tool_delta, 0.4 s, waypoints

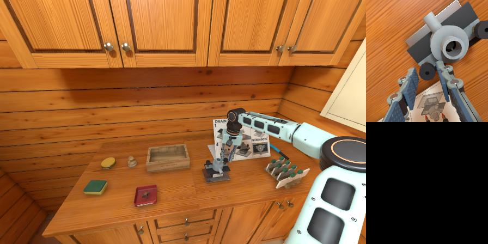R 258 535 534, 0 100 1, -97 -1 23, 33. Base. Camera 661, 0 48 88, 100 0 0

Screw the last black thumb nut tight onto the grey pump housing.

R500500501500500501467 B500500500
